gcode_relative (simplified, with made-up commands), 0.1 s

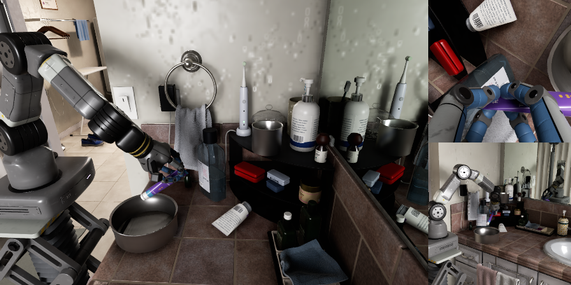R 492 -62 1036, 46 43 -77, -84 49 -23, 7, tips 0 -8 122, 9 0 123, 0 12 122, -9 0 123. Camera 654 -665 1389, -10 91 -40, 100 9 -4

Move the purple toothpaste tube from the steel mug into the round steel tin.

G91 G1 X-14.5 Y-0.1 Z-12.9 A-1.1 B3.2 C1.5 S0.0
